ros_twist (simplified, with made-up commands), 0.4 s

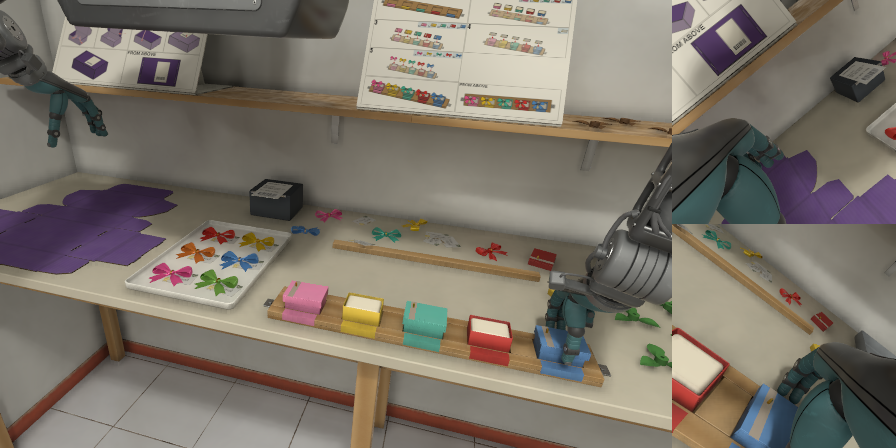R 150 -522 44, 0 -1 -100, 99 13 0, 63, tips 15 7 125, 24 85 126, 6 85 125, -10 41 60. L 145 475 248, 1 -1 -100, -100 2 -1, 96, tips 15 12 123, 21 -106 124, 4 -106 125, -13 -107 122. Base. Camera -491 -363 476, 85 32 -41, 37 -93 5

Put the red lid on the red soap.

right_twist: {linear: {x: 0.005, y: 0.000, z: 0.011}, angular: {x: 0.00, y: 0.00, z: 0.00}}
right_gripper: {position: 0.062}
right_thumb: {thumb_x: 0.000, thumb_y: 0.003, thumb_z: 0.000}
right_index: {index_x: 0.000, index_y: -0.003, index_z: 0.000}
right_middle: {middle_x: 0.000, middle_y: 0.000, middle_z: 0.000}
right_ring: {ring_x: 0.000, ring_y: -0.003, ring_z: 0.008}
left_twist: {linear: {x: 0.000, y: 0.000, z: 0.000}, angular: {x: 0.00, y: 0.00, z: 0.00}}
left_gripper: {position: 0.096}
left_thumb: {thumb_x: 0.000, thumb_y: 0.000, thumb_z: 0.000}
left_index: {index_x: 0.000, index_y: 0.000, index_z: 0.000}
left_middle: {middle_x: 0.000, middle_y: 0.000, middle_z: 0.000}
left_ring: {ring_x: 0.000, ring_y: 0.000, ring_z: 0.000}
cmd_vel: {linear: {x: 0.000, y: 0.000}, angular: {z: 0.000}}
